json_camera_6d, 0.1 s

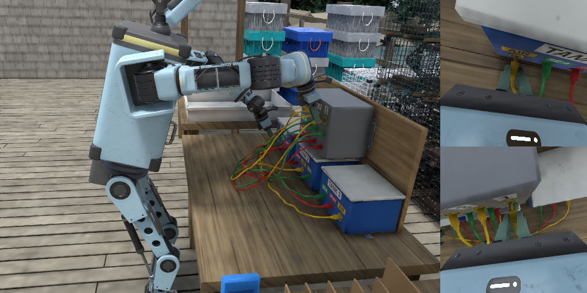R 367 -105 1396, 38 83 40, 15 37 -92, 14. L 274 -48 1926, 45 80 40, 14 38 -91, 14. Base. Camera 738, 3 -92 -38
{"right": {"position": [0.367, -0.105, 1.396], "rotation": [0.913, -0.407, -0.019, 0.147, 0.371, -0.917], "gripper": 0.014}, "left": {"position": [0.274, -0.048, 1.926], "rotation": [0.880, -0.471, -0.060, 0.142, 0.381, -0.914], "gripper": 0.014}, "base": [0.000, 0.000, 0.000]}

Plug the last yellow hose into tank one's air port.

{"right": {"position": [0.374, -0.107, 1.397], "rotation": [0.912, -0.409, -0.020, 0.147, 0.372, -0.917], "gripper": 0.000}, "left": {"position": [0.280, -0.048, 1.927], "rotation": [0.880, -0.470, -0.064, 0.139, 0.384, -0.913], "gripper": 0.000}, "base": [0.000, 0.000, 0.000]}
